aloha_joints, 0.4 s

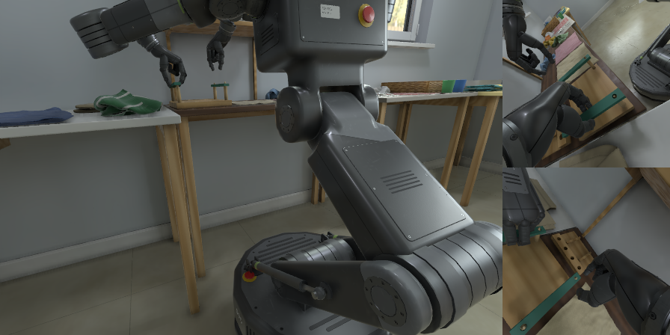R joints 107 6 -87 84 -113 73 -123, 552 109 938, 0 0 -100, 91 42 0, 18, tips 15 24 124, 15 70 126, 7 44 74, -10 41 66, -21 39 59. L joints 74 57 -50 85 109 -92 -63, 498 298 874, 0 0 -100, 2 100 0, 20, tips 14 -28 124, 23 -63 125, 6 -62 125, -10 -43 56, -22 -41 51. Torso joints 185. Base. Camera -510 427 848, 87 -38 -32, -41 -91 -3
[1.292, 0.990, -0.866, 1.490, 1.898, -1.606, -1.107, 0.20, 0.014, -0.028, 0.124, 0.023, -0.063, 0.125, 0.006, -0.062, 0.125, -0.010, -0.043, 0.056, -0.022, -0.041, 0.051, 1.876, 0.113, -1.513, 1.468, -1.965, 1.279, -2.155, 0.19, 0.015, 0.024, 0.124, 0.015, 0.070, 0.126, 0.007, 0.044, 0.074, -0.010, 0.041, 0.066, -0.021, 0.039, 0.059, 0.185, 0.000, 0.000, 0.000]

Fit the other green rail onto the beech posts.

[1.290, 0.991, -0.866, 1.491, 1.899, -1.605, -1.108, 0.30, 0.015, -0.023, 0.124, 0.023, -0.068, 0.125, 0.006, -0.070, 0.125, -0.010, -0.041, 0.060, -0.022, -0.040, 0.053, 1.876, 0.114, -1.513, 1.469, -1.965, 1.279, -2.154, 0.18, 0.015, 0.024, 0.124, 0.016, 0.070, 0.125, 0.007, 0.043, 0.074, -0.010, 0.041, 0.066, -0.021, 0.039, 0.059, 0.185, 0.000, 0.000, 0.000]
